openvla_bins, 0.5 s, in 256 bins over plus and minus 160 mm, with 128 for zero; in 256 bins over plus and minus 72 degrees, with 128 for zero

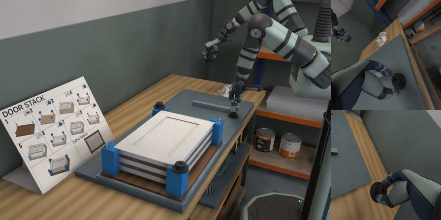R 251 -295 1907, -4 91 41, -100 -6 5, 25, tips 12 21 104, 20 58 105, 5 60 105, -8 36 47. L 339 -19 1628, -3 92 40, 8 40 -91, 46, tips 13 -10 105, 20 -69 106, 5 -68 105, -8 -34 55. Base. Camera 716, 3 -91 -41

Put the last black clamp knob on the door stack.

128 128 128 128 128 128 33 128 128 128 128 128 128 128 128 128 128 128 128 127 122 135 127 152 139 146 128 128 128 128 128 128 128 128 128 128 128 128 128 128 128
